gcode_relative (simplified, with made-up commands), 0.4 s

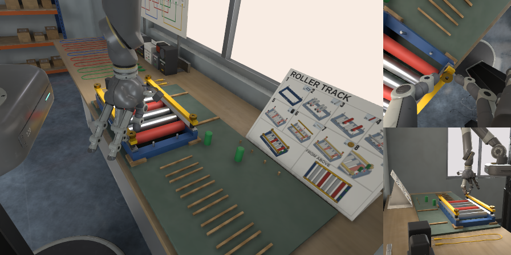R 327 178 945, 0 0 -100, -59 -81 0, 33, tips 0 -29 176, 30 125 157, 0 27 179, -30 124 157. Base. Camera 341 -391 1363, 24 78 -58, 97 -24 8

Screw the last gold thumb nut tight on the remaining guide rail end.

G91 G1 X0.0 Y0.0 Z0.0 A0.0 B0.0 C-0.7 S18.9
M100 (thumb) 0.0 7.3 0.0
M100 (middle) 0.0 -6.3 -0.5
